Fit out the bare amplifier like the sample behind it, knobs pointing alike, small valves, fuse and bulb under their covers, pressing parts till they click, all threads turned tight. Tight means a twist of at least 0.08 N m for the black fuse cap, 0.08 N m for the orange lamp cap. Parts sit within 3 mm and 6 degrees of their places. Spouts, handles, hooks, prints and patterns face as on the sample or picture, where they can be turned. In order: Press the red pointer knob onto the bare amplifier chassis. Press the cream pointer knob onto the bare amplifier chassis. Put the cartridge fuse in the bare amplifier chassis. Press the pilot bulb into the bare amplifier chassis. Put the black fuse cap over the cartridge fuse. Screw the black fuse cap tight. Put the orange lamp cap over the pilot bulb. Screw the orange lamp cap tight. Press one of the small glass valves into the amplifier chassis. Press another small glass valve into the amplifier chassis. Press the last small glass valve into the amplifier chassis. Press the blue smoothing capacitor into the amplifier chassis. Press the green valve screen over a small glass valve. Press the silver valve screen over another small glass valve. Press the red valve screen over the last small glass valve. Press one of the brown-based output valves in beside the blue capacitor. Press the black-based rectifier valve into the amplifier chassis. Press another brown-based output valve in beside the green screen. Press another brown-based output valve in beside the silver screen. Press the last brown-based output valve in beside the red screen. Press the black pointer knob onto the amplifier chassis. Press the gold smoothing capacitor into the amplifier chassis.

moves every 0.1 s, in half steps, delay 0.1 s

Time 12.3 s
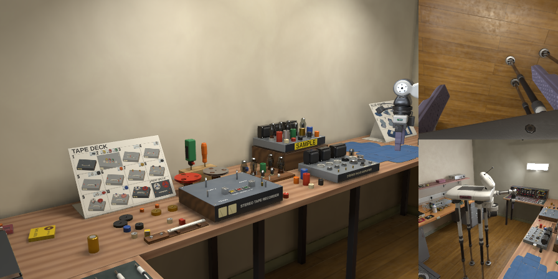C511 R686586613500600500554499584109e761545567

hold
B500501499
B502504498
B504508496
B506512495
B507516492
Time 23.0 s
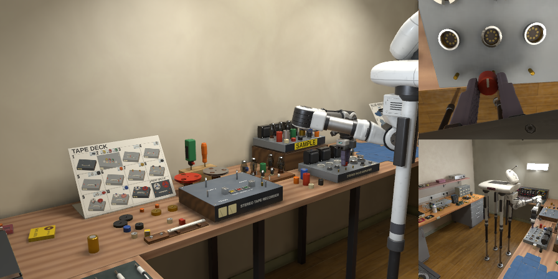C511 R667628703500600500574500568024e599557645

R500500500
hold
hold
R498500496
R496500495499502498500
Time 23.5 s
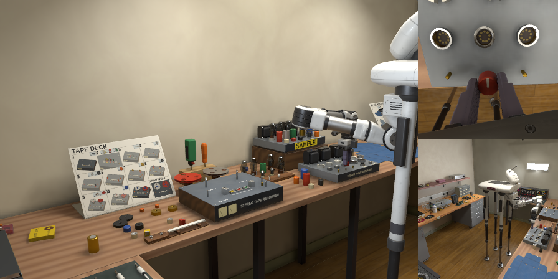C511 R669628704500600500572500569024e599558647

R496500495
hold
hold
hold
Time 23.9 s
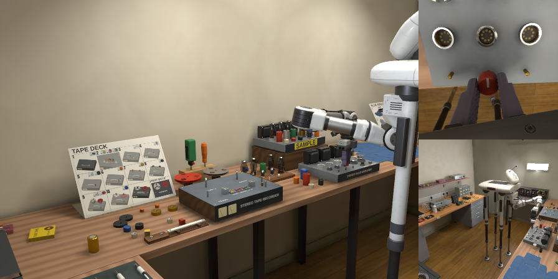C511 R668628703501600500573500568024e599558646

R500508500
R500516500
R500522500
R500522500
R500522500
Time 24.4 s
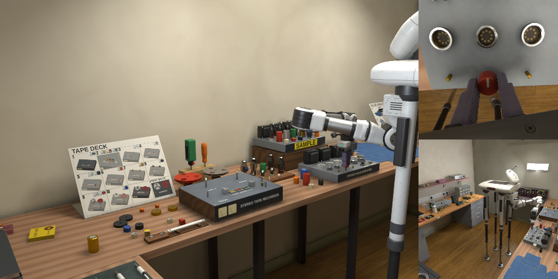C511 R668631703501600500573500568024e599559646

R500522500
R500522500e498504501
R500522500
R500524500
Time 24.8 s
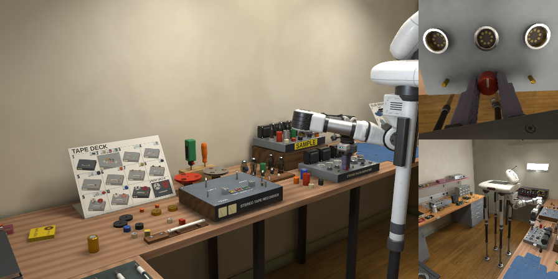C511 R668634703501600500573500568024e599561647

hold
hold
R498510501
R500500500
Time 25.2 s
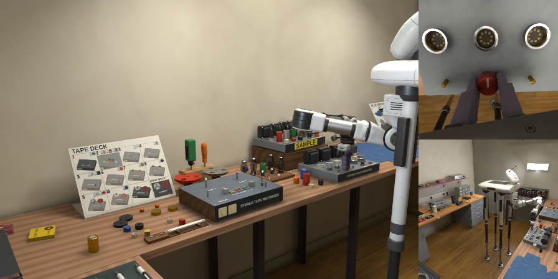C511 R668634703500600500573499568024e599561647

R500496500
hold
hold
R500496500500500500511
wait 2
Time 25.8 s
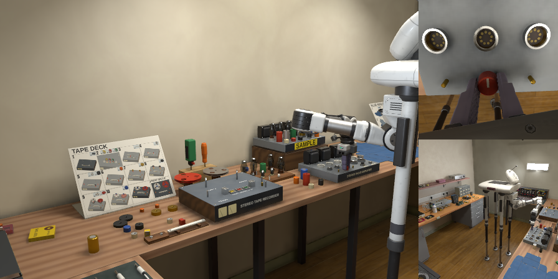C511 R668634703501600500573499568024e599561646

hold
hold
hold
hold
hold
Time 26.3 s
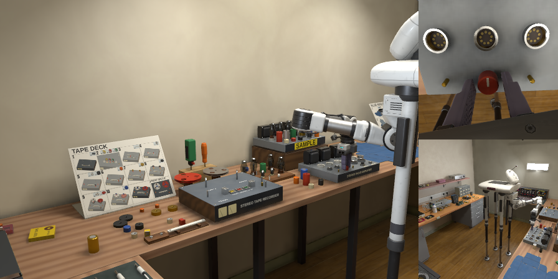C511 R668634703501600500573499568035e599560646

R500484500
R495466498500504500500
R475452487500514500500
R453450474500524500504e486480430
R427460461500532500500e484490403
